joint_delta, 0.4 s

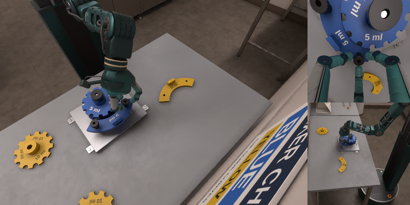R joints 4 17 90 -32 -84 -127, 507 -84 98, -1 1 -100, -50 87 1, 33, tips 0 -24 152, 22 13 152, -22 13 152. Torso joints 825. Base. Camera 811 -195 575, -42 32 -85, 65 76 -3

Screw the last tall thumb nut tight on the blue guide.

R554453569728636114474t500508498i491495498m510494498 B500500500
